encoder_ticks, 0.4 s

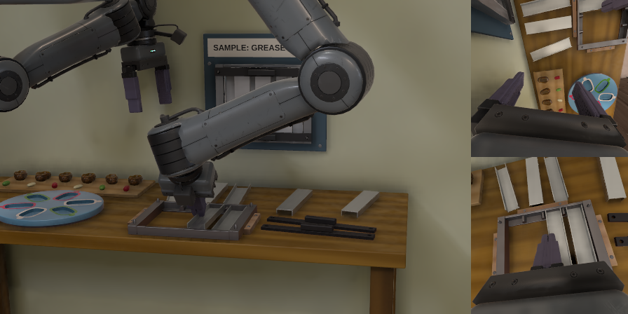R joints -3 43 -82 115 64 -45 -153, 274 -175 32, 67 0 -75, 0 -100 0, 1. L joints 20 -10 -33 94 21 -114 87, 463 -22 200, -1 -11 -99, -95 31 -3, 94. Torso joints 589. Camera -1105 -565 460, 95 22 -23, 22 -98 -2
2011,2541,1119,3355,2773,1532,305,1,2272,1937,1671,3118,2283,752,3041,94,589

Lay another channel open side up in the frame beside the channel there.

2002,2527,1110,3326,2796,1578,303,14,2272,1937,1671,3118,2283,751,3041,94,589
